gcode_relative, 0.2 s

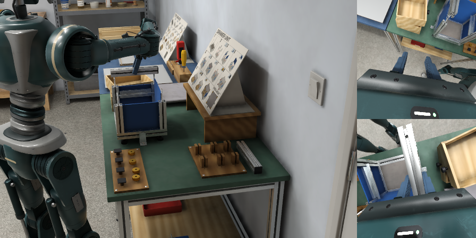R 545 -40 1064, -25 24 -94, 71 71 -1, 30. L 354 323 1151, 50 -41 -76, -64 -77 0, 46. Base. Camera -870 -1246 1641, 75 52 -41, 56 -83 -2

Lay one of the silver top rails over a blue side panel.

T1 G91 G1 X-0.4 Y0.3 Z-4.4 A0.0 B0.0 C0.0 S0.3
